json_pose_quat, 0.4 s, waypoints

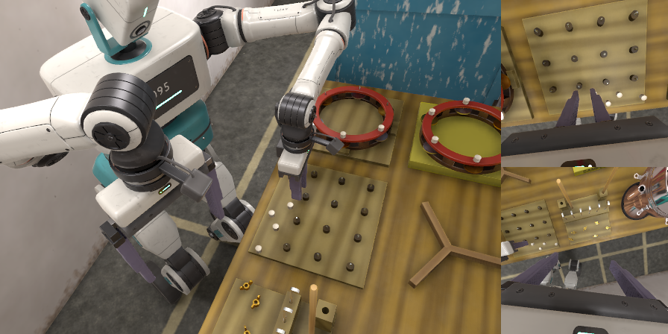R 470 -200 318, 0 0 -100, 0 -100 0, 128. L 418 134 52, 0 1 -100, 37 -93 -1, 29. Base. Camera 782 -298 820, -50 41 -76, 72 69 -11
{"right": {"position": [0.470, -0.200, 0.318], "rotation": [0.000, 1.000, -0.001, 0.000], "gripper": 0.128}, "left": {"position": [0.418, 0.134, 0.052], "rotation": [0.004, -0.982, -0.188, -0.002], "gripper": 0.029}, "base": [0.000, 0.000, 0.000]}

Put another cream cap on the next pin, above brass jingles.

{"left": {"position": [0.414, 0.105, 0.036], "rotation": [0.001, -0.982, -0.188, -0.002]}}
